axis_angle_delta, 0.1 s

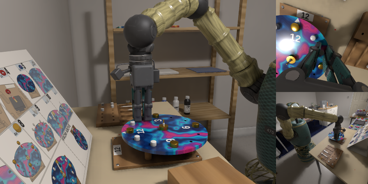R 746 54 73, -1 -1 -100, -9 -100 1, 17. Camera 889 598 284, -23 -94 -25, -97 24 -2

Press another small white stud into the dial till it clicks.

position: 0.0 0.0 0.0; rotation: 0.83 -0.40 0.38 0.2; gripper: 1.7
